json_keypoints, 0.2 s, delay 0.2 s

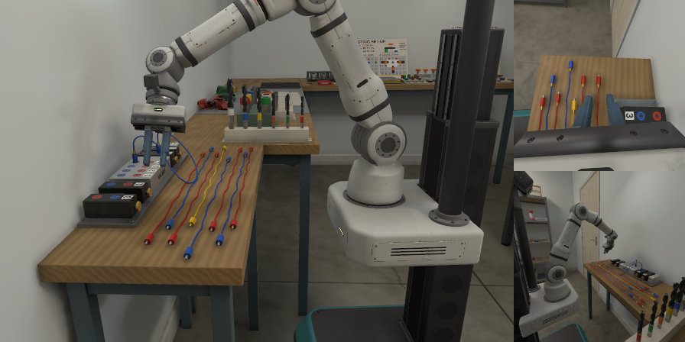R 599 192 151, 8 55 -83, 100 0 9, 23. Base. Camera 397 1028 411, -2 -94 -33, -100 3 -2
{"arm": {"points": [589.8, 125.3, 250.2, 577.5, 191.5, 148.6, 620.3, 191.6, 152.6]}, "base": [0.0, 0.0, 0.000]}

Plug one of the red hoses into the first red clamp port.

{"arm": {"points": [589.9, 128.5, 152.4, 576.1, 221.4, 74.6, 619.0, 217.7, 74.6]}, "base": [0.1, 0.0, 0.000]}
